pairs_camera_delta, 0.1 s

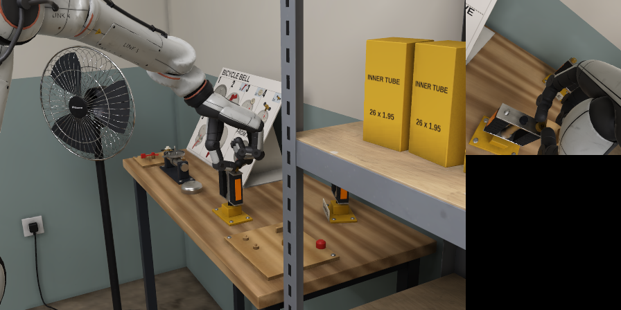R 9 36 1172, 4 95 30, 95 -14 29, 0, tips 15 54 155, 34 77 157, 9 64 104, -14 58 94, -31 57 84. Camera 506, -4 -95 -30

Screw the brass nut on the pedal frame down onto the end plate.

position x=+0 y=+1 z=+0 thumb thumb_x=+8 thumb_y=+0 thumb_z=-2 index index_x=-5 index_y=-1 index_z=-2 middle middle_x=+0 middle_y=+0 middle_z=-1 ring ring_x=+0 ring_y=+0 ring_z=-1 little little_x=+1 little_y=+0 little_z=-1
